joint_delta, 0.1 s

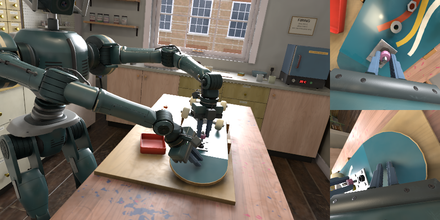R joints 87 -5 -114 45 -58 29 -148, 640 136 70, 36 60 -72, 18 -80 -57, 11. L joints 98 34 -108 64 -78 81 -12, 584 267 109, -1 0 -100, 65 76 0, 24. Torso joints 418. Base. Camera 946 -550 492, -53 78 -32, 81 58 10

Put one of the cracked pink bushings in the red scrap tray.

R497499500497500502499501 L518502506502505521500476 B500500500
